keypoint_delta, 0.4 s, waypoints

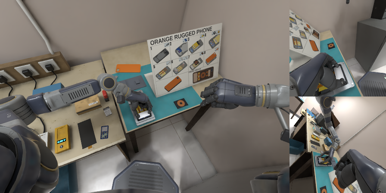R 204 381 226, -37 89 27, -88 -43 20, 0, tips 21 44 80, 17 48 124, 6 43 74, -10 40 66, -22 39 60. L -5 566 279, 17 91 -39, -92 1 -38, 25, tips 15 -18 124, 15 -74 125, 7 -44 67, -10 -42 59, -21 -40 54. Base. Head 6 56. Camera 603, 0 83 56, 100 0 0

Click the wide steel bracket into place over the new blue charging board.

R500500500t500500500i500500500m500499500r500500500l500500500 L500513500514500506486501494t501492499i501508499m500500500r500500500l500500500 B500500500 E499500
